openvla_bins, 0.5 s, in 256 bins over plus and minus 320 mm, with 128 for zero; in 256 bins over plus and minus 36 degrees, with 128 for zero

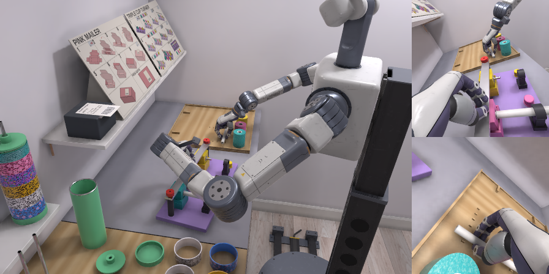R 89 -3 1670, -1 87 50, -98 -10 15, 10, tips 15 34 124, 23 59 125, 6 60 125, -10 40 62, -21 39 56. L -57 100 1299, 32 72 61, -1 65 -76, 3, tips 16 -37 124, 24 -56 126, 6 -56 125, -10 -41 66, -21 -39 59. Base. Camera 861, 1 -87 -50

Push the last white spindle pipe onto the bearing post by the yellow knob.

128 122 124 128 128 128 0 128 128 128 128 128 128 128 128 128 128 128 126 128 128 127 128 128 128 128 128 128 49 128 128 128 128 128 128 128 128 128 128 128 128 128 128 128 128 128 128
